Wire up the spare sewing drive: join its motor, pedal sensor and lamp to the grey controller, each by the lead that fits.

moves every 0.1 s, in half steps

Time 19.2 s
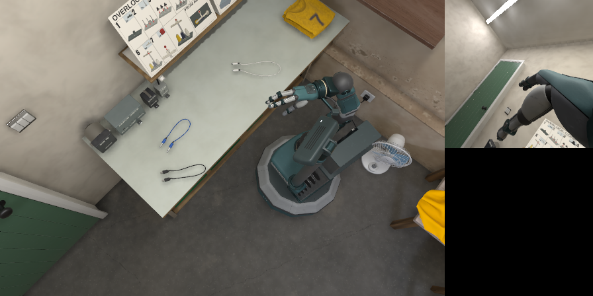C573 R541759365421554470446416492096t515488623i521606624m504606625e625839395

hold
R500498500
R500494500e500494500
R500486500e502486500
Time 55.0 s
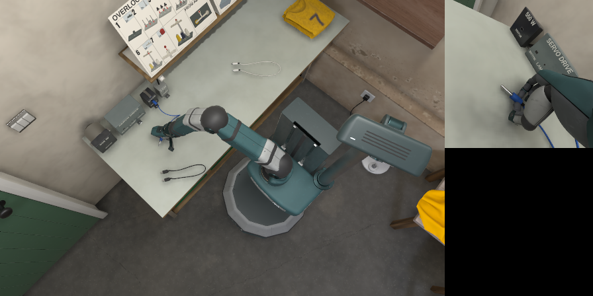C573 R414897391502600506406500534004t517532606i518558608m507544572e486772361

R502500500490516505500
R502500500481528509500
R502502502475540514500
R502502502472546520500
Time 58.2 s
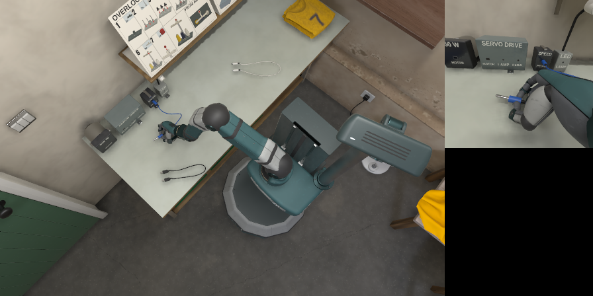C573 R414891391446580475458499591002t518533607i519557608m507544565e488771363

R518448523500506500500
R522444528500506500500
R518450525500506500500
R515466519
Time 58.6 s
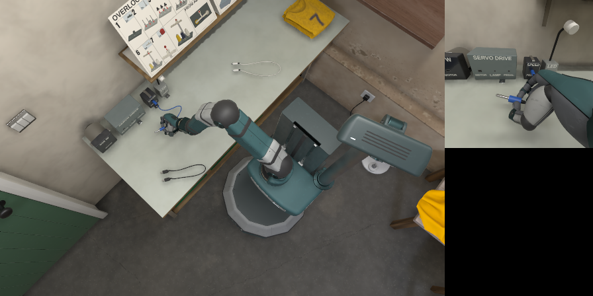C573 R418880396445580478462499592003t518533606i518557608m507544564e496763362

R507480511500502498500
hold
R502498502
hold
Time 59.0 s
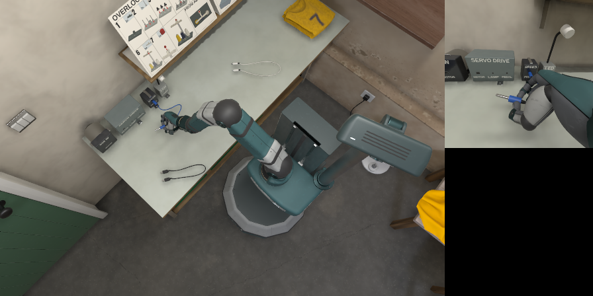C573 R419878397445581478462500593003t518533607i518557608m507544564e498761362

hold
R498496502494506502500
R494490502486512503500
R488480505478518502500
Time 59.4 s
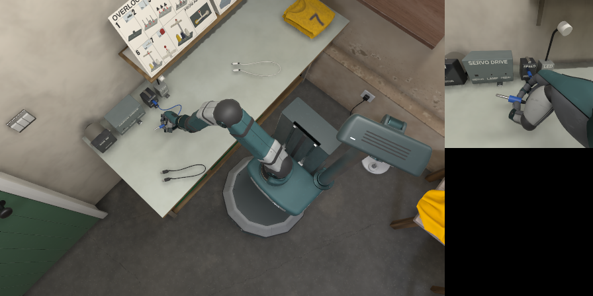C573 R418877397443578475468506595003t518533607i518557608m507544564e498760362

R483472507468526502500
R479464508460536503500
R475462508456542505500t499504498i501494497
R473470510454546502500t499505497m500500499
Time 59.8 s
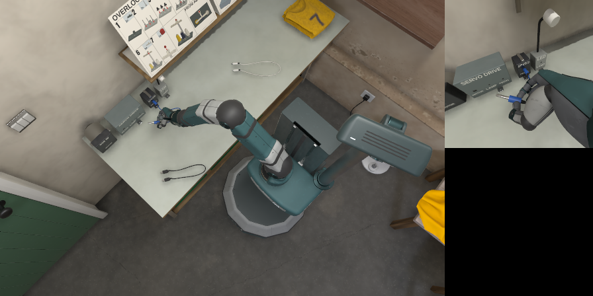C573 R412869399433568470494536593003t518533607i518557608m507544564e501757360

R473484510454548501500t500506497i502493496
R473506510456550499500t500507497i501492496
R473526510458550499500t501508496i502491495
R471544510460552497500
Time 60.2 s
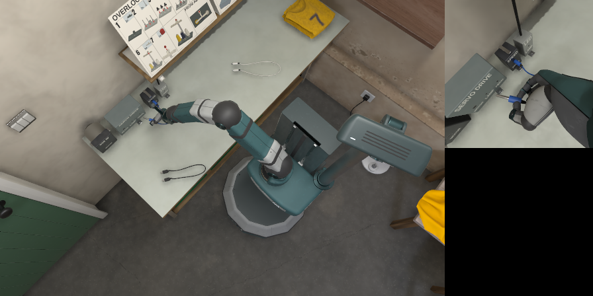C573 R406871401423559476527564572002t518533607i519557608m507544563e497761360

R471556510462552495500m500501500
R473556510468548496500
R475548512476540496500
R479538512484528497500
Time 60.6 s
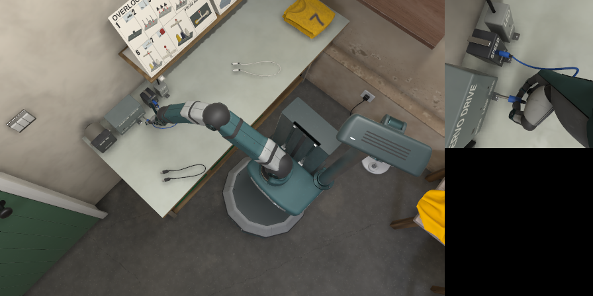C573 R400883404419558490549576543003t518533607i520557608m507545563e488771364

R483528513490518497500
R489516509t500507496i500493496
R496508506500502500500t500504498i500495498m500500499
R500504504t500503498i500496498
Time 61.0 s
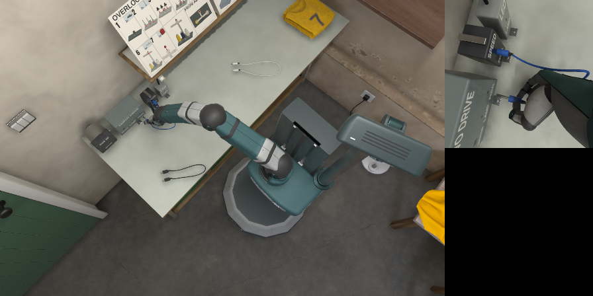C573 R398886406419558493552577538003t518533607i518557608m507545563e485776365

Rm500499500
hold
R500498500
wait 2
R496500502500502502500
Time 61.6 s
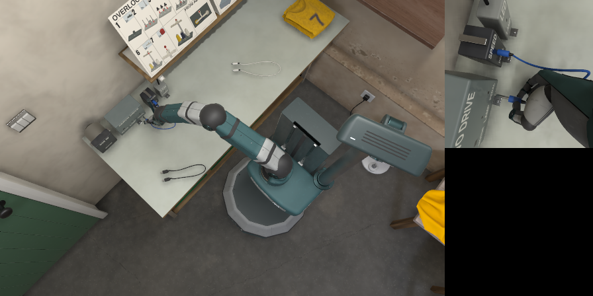C573 R398886406419558493552577538003t518533607i518557608m507544563e485776365

R494502504
R491504507502502502500
R489504511502502504500
R489502509
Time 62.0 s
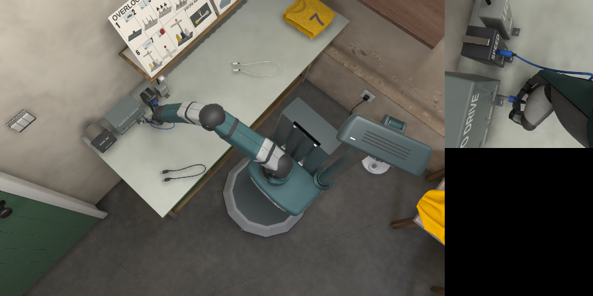C573 R395887408417556495550578537003t518533607i518557608m507544563e484778366

R489500509
R489500509
R491500509
R491500509
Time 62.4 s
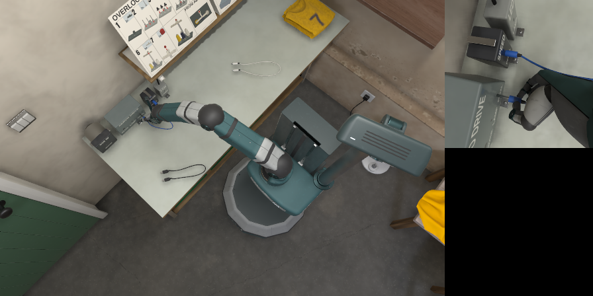C573 R393887410417556495550578538003t518533607i518557608m507544563e483780367

R493500508
R496498506
R498498504500500500500
hold
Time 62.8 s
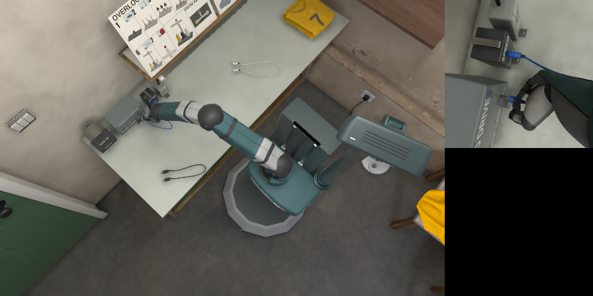C573 R392887411417556495550578538003t518533607i518557608m507544563e483781367

hold
R498498502t499504497i501495497m500500501
Rt500507496i502492496
Rt500508496i502491496
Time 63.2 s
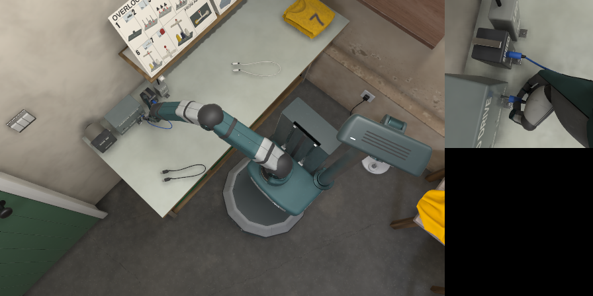C573 R392887411417556495550578538002t518534606i519557608m507544564e483781367

R498498502m500501500
R496498504t500509495i501490495
R491500507t500511494i501489494m500500499
R485500513t501513493i502487493
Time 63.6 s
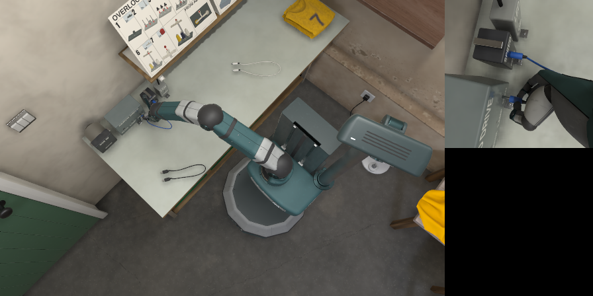C573 R391887412417556495551578538002t517534606i518557608m507545563e482781368

R481498517500502500500t502514492i503486492
R483498517t502516491i503484490
R483498517t504518490i504482489
R479498518t504517490
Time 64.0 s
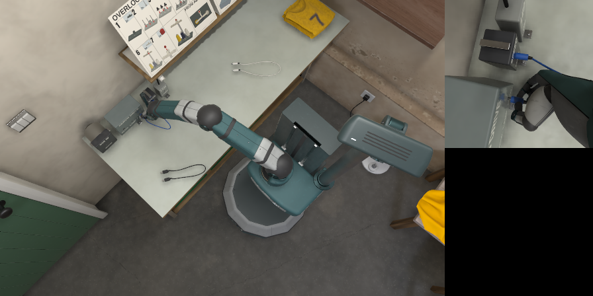C573 R389887414418556496551578537001t514535606i519557608m507545563e481784369

R481498519
R485498513
R487498511
hold
hold
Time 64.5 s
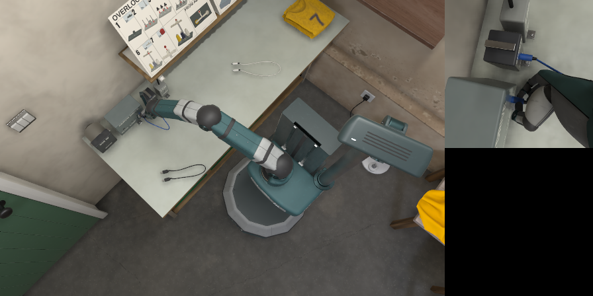C573 R387887415418557496551577537001t514535605i518557608m507545563e481786369

R494498504t506515492i504484490
R498500498t505511494i503487492
R500500496t505509496i502489494
R502498496t504507496i502491495
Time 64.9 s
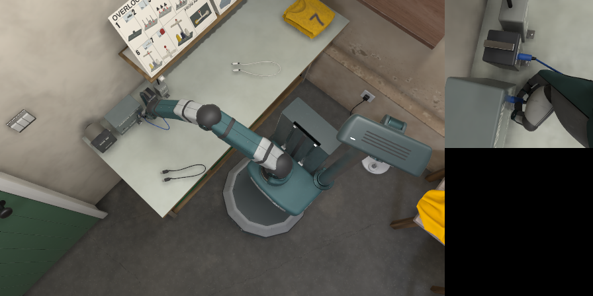C573 R388887415417556496551578537002t515535606i518557608m507545563e481785369

Rt503506497i501493496
R504500496t502505497i501493497
Ri501494497
Rt501504498i501495498
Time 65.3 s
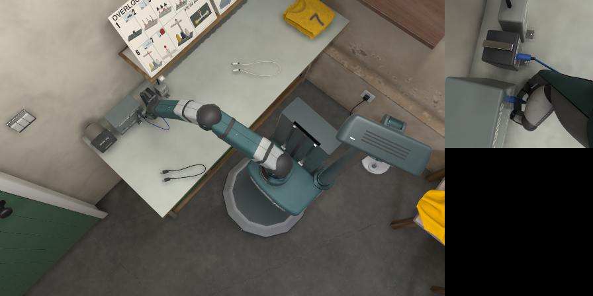C573 R388887415417556496551578537002t516534606i518557608m507545563e481784369

R502500498i501495497
hold
Rt501503498i501496498
Rt500501499i500499499
Rt500499500i500501500
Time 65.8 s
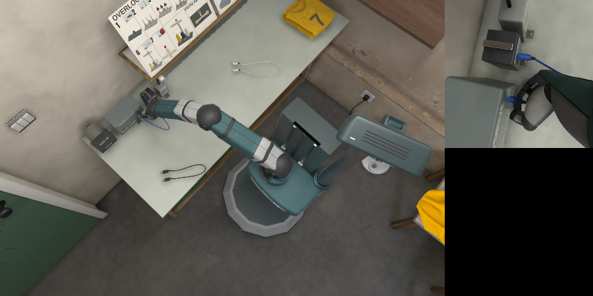C573 R388887415417556496551578537003t516534606i518558609m507545563e481785369

Rt500496500i500503500
Rt500494500i500505500
Rt500492500i499509499m500499505
Rt501496500i499507499m500498507
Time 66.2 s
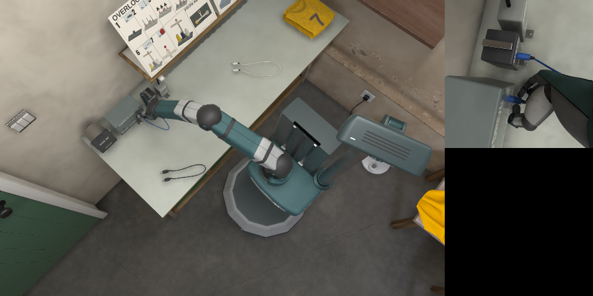C573 R388887414417556496551578537013t516527606i518565608m507544565e481784369

Rt501499500i499504499m500498508
Rm499500506
R504494500i500499500m499501505
R512488503
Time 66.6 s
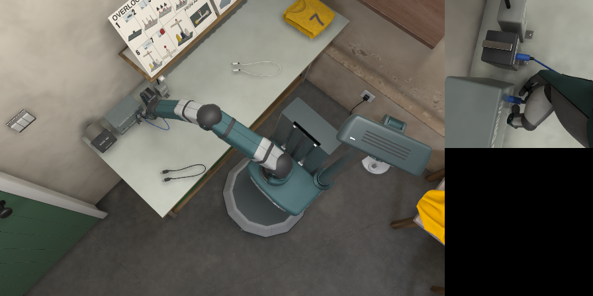C573 R389886415417556496551578537014t517527606i517567608m506543573e481784369

R522480502500502500500
R532470496
R545460487500502500500
R558454478
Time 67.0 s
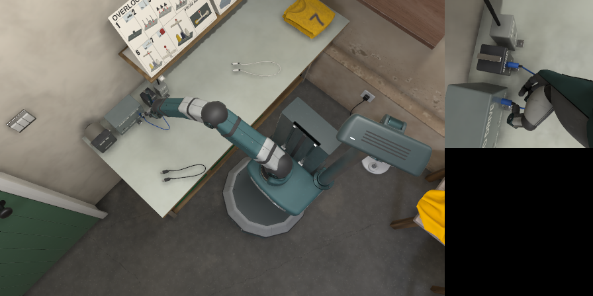C573 R397879413417556497551578536013t517527606i517567608m506544574e486775367

R572456473500502500500
R584464474500504498500
R589478493498506498500
R587490515500510498500
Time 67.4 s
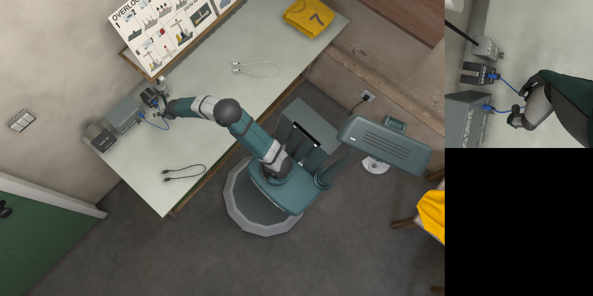C573 R416872410417556501553578534013t517527606i517567608m506544574e498761363

R570498533500512500500
R551500546500514500500
R531502544498510498500
R513500537500506498500
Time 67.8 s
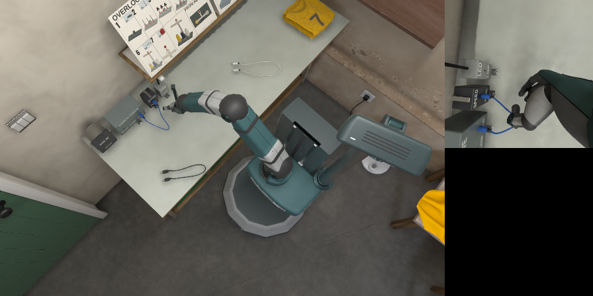C573 R425872419418556507556578530013t517527606i517567608m506544574e503758366

R504500522500504500500
hold
R502500502
hold
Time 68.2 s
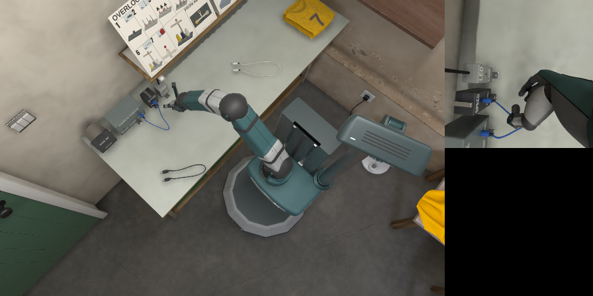C573 R426872421418556508556578529013t517527606i517567608m506544574e503759367

hold
hold
B497500499
B488500496
B476500492
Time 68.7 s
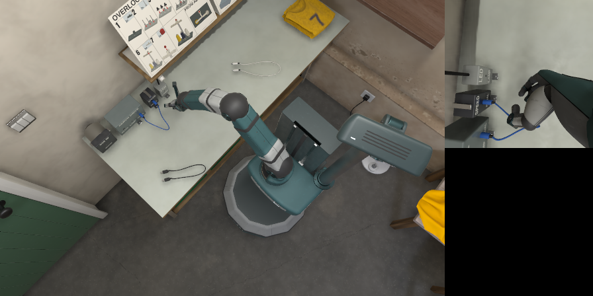C573 R427872423418556509556578529013t517527606i517567608m506544574e505759369

B463500488
B453501484
B445501481
B440501481
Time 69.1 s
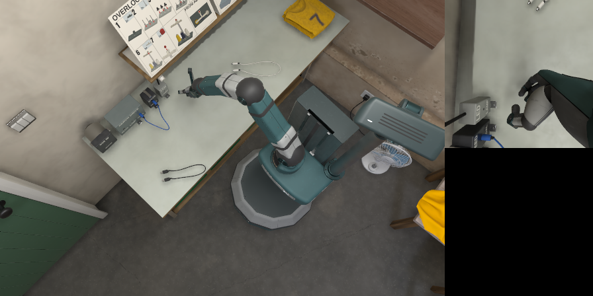C573 R446872442418556513557578526013t517527606i517567608m506544574e521759384

B438501480
B439501479
R500500500 B443501481
B450501483
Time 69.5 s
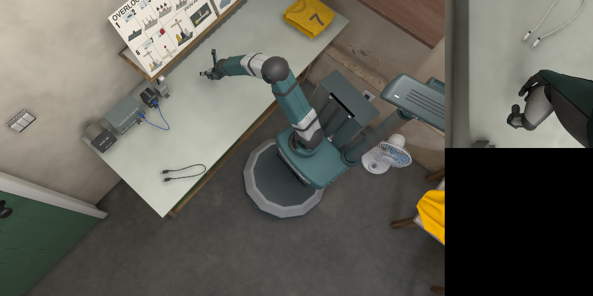C573 R472872467419556517559578523013t517527606i517567608m506544574e543759404

B458501486
R498500498 B469501490
B481500495
hold
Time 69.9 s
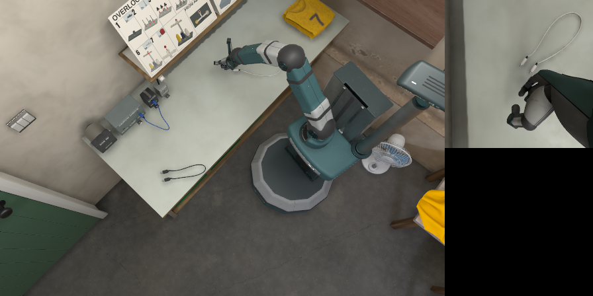C573 R487872479420556520559578520013t517527606i517567608m506544574e556759414

hold
hold
hold
R510500503504494500500t500499500i500501500
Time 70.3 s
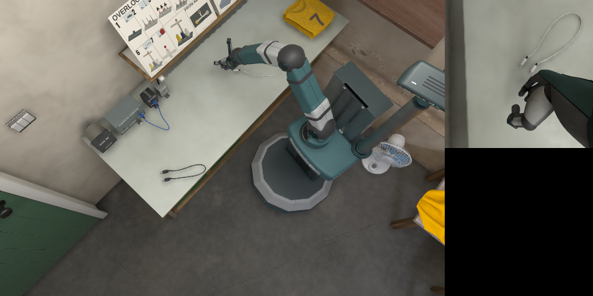C573 R487872479420556520559578521013t517527606i517567608m506544574e556759414

R516500503510484499500
R530498504518472495500
R543498509527464494500
R555500510535456489500
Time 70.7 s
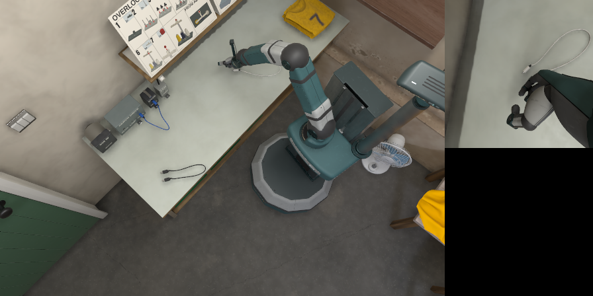C573 R493872480418557512556572542015t517526606i518568608m506544574e559757414

R561504513541450485500
R565512515544450481500
R565524513546450477500
R565536513546452473500
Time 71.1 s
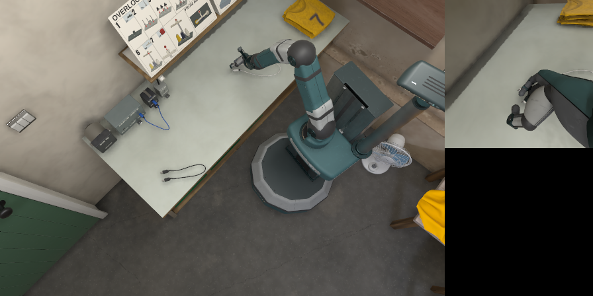C573 R507875482425566502540544580015t517526606i518568608m506544574e565756417

R563542513546456471500
R557542510542462471500
R549538510536468475500
R536528507526478480500
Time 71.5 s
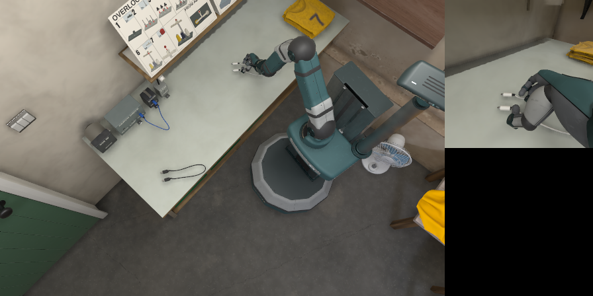C573 R520884484440580504519509598015t517526606i518568608m506544574e566760424

R522518504517486487500
R512508503508494495500
R504502502502498498500
hold
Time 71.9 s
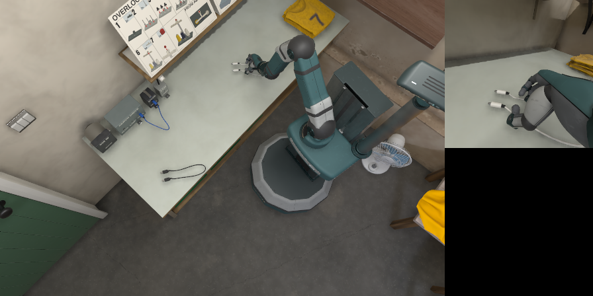C573 R523887485445583507512500599015t517526606i518568608m506544574e566762426

hold
R494504500
R484506501500498500500
R472510502500496500500
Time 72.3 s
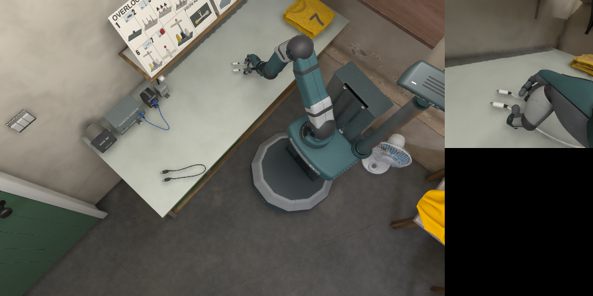C573 R521888485444583506511500599015t517526606i518568608m506544574e565763427

R462516501500494500500
R458518501500492500500
R460520501500494500500
R470520502500496500500
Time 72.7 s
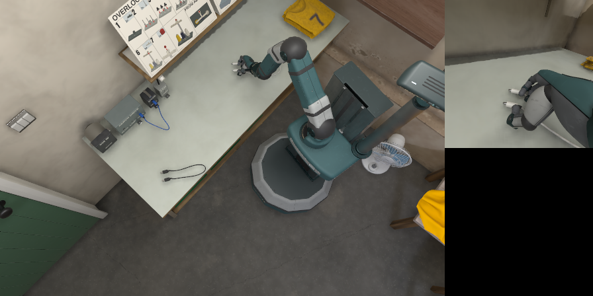C573 R512892485444583503506501600015t517526606i518568608m506544574e560767428

R482522501500496500500
R492522499
R496520500
R500516500
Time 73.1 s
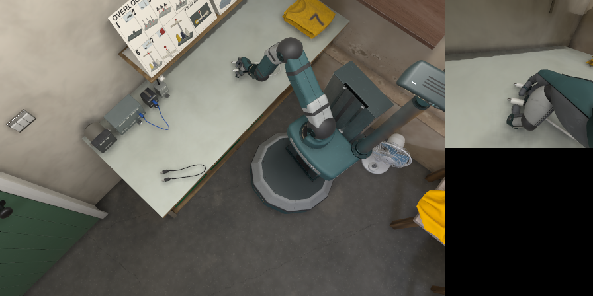C573 R510896486444583502505500600015t517526606i518568608m506544574e558771431

R500510500
hold
hold
Rt500505500i500495500
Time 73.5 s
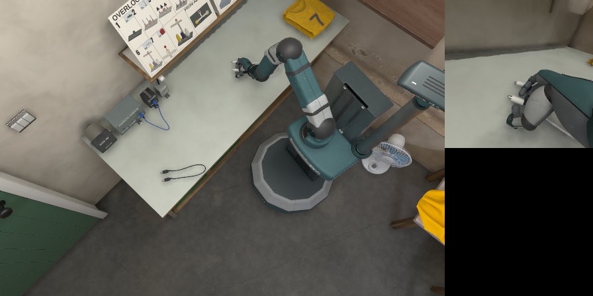C573 R510897486444583502505500600015t517526606i518567608m506544574e557772431

hold
Ri500495500
Ri500495500
Ri501495500
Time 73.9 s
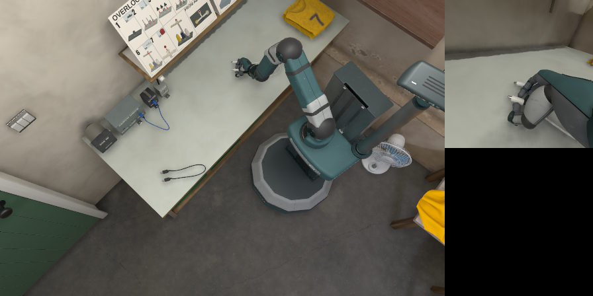C573 R510897486444583503505500600007t518531606i518562608m506543574e557772431

Rt500502500i501495500
Rt500503500i501495500
Rt500504500i500495500
Rt500499500i499500500
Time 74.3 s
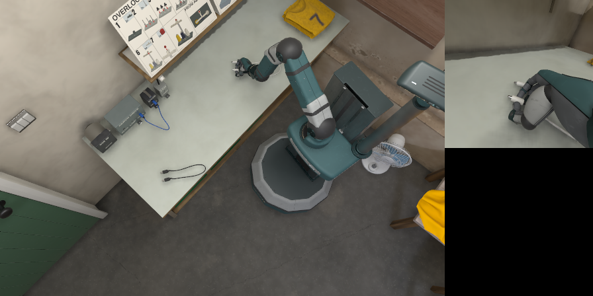C573 R510897486444583503505500600003t518533607i519557608m506543574e557772431

Rt500502498i500498498m500500499
Rt500505497i501495497m500500497
Rt500507497i501493497
Rt500505498i501495498m500500497
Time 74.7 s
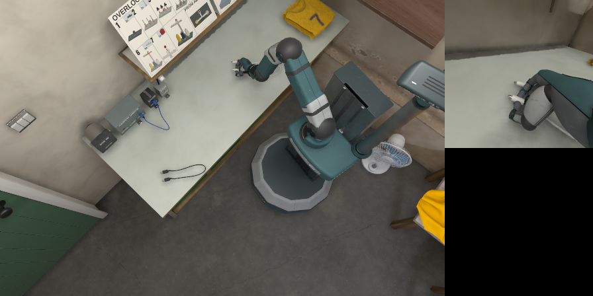C573 R510897486444583502505500600001t518534605i519557607m506544571e557772431

Ri501495498m500500497
Rt500505498i501494497m500500497
R500498500t500506498i501493497m500500497
R500492500m500500497
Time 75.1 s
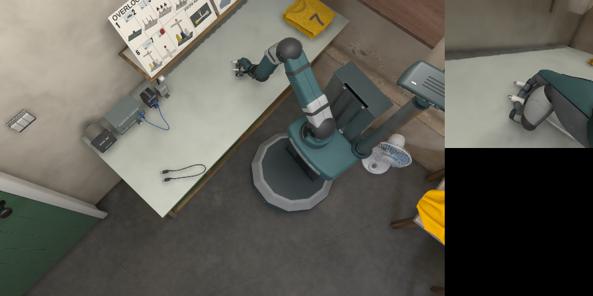C573 R510897486444583502505500600001t517534606i519557608m506544568e557772431

R498482498t501505498i501494497m500500497
R496472496t501503499i501496498m500500497
R490460493500498500500t501502499i501497499
R485448489502496500500t500502499m500501498
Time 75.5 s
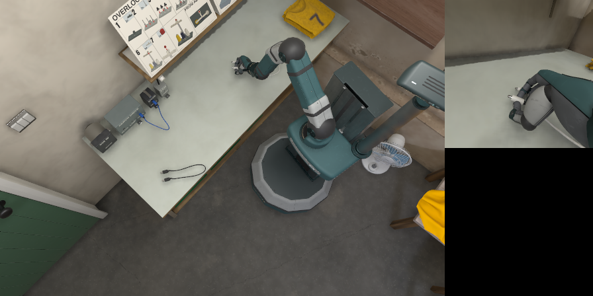C573 R509890485444583502504500600002t518534606i519557608m506544564e559768428

R479438482500494500500m500501499
R473430480500494500500i500496498
R472426478500492500500
R472428478500492500500
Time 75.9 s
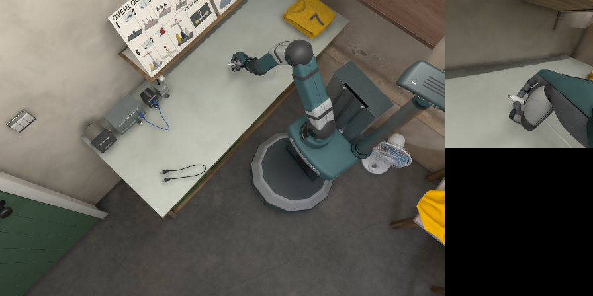C573 R504874480444583499498500600002t518534606i518557608m506545564e563758418

R472432478500494500500
R473438480500494500500
R481454485500496500500
R489472491500498500500
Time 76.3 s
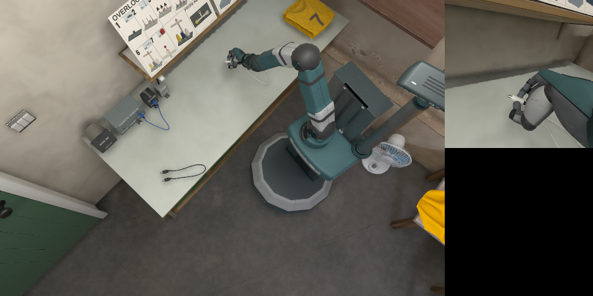C573 R499863477444583497495500600002t518534606i518557608m506545564e567751409

R492488495498498500500
hold
hold
hold
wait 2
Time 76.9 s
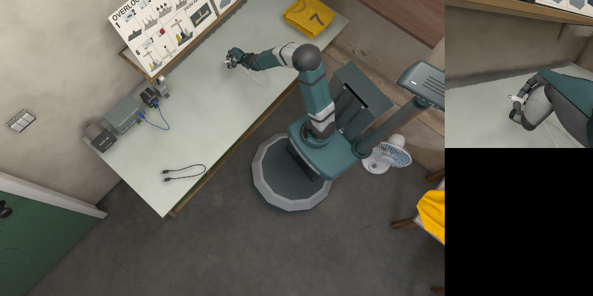C573 R499862476444583496494500600002t518534606i518557608m506545564e567750408

R495492490498502504500t500503498i501495497m500500501
R488484475493504508500t500506497i501493496
R479476458489506513500t501507496i502492495
R472468442485508519500t501508496i502491495m500500499
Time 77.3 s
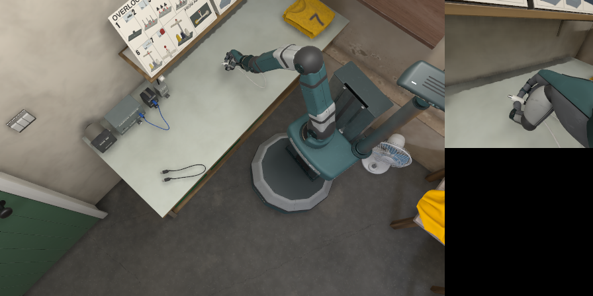C573 R495857469438578494498506600002t518534606i519557608m506545564e568748405

R462456425478512522500
R455450412472512526500
R451452410470512526500t500509496i501490495
R446460414468512522500t501510495i502489494
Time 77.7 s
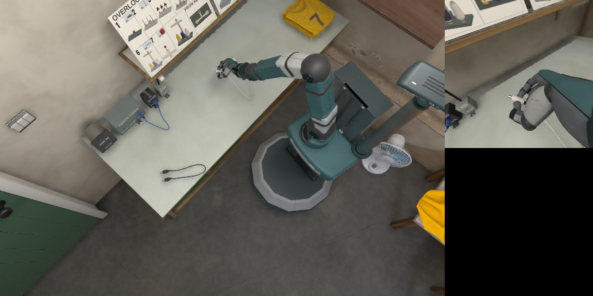C573 R485847451423563486504527596001t517534606i519556608m506545563e572743394

R439480427467510516500t501512494i502487493
R430504445467510510500t502514493i502486491
R419530464468512504500t503516492i499485490
R413550479468512498500t504517491i500484489
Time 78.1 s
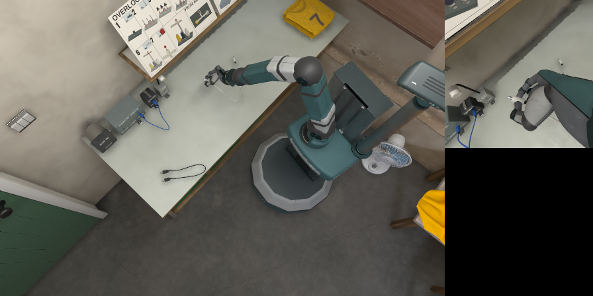C573 R469849441418554479511550586000t516535606i519556607m506545563e566745393

R409564489469514492500t504517490
R408570493469516488500
R410572497471516488500
R410572497473518488500
